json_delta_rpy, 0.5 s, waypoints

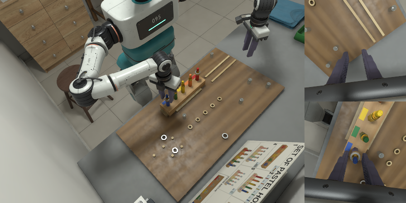R 361 -145 125, 0 0 -100, 94 35 0, 36. L 453 300 174, 0 0 -100, -90 45 0, 36. Base. Camera 809 -448 970, -48 24 -84, 62 77 -14

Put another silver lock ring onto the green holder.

{"right": {"position": {"x": 7.8, "y": -4.5, "z": 43.2}, "rotation": {"roll": -0.1, "pitch": -0.2, "yaw": 6.9}}, "left": {"position": {"x": 0.0, "y": 0.0, "z": -0.1}}}
